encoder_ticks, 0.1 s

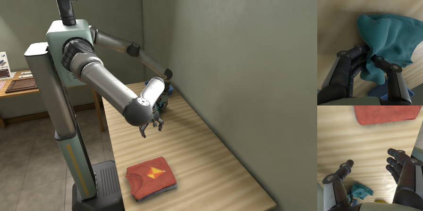R joints 54 61 -77 125 -83 -25 -30, 364 -273 176, 1 0 -100, -100 0 -1, 82, tips 0 -51 145, 23 49 146, 0 49 146, -23 49 147. L joints 71 -2 -119 41 -69 7 93, 555 95 52, -13 15 -98, -69 70 20, 2, tips 0 8 142, 23 -8 144, 0 -12 146, -23 -7 144. Torso joints 915. Base. Camera 131 -1022 897, 28 77 -57, 94 -34 0
2667,2741,1171,3466,1101,1766,1710,82,0,-51,145,23,49,146,0,49,146,-23,49,147,2859,2020,693,2514,1268,2132,3110,2,0,8,142,23,-8,144,0,-12,146,-23,-7,144,915,0,0,2048

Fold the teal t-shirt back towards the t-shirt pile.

2667,2742,1171,3466,1102,1766,1709,82,0,-51,144,23,49,146,0,49,147,-23,49,147,2897,2097,741,2664,1249,2081,3160,0,0,2,140,23,-7,144,0,-6,144,-23,-6,144,915,0,0,2048
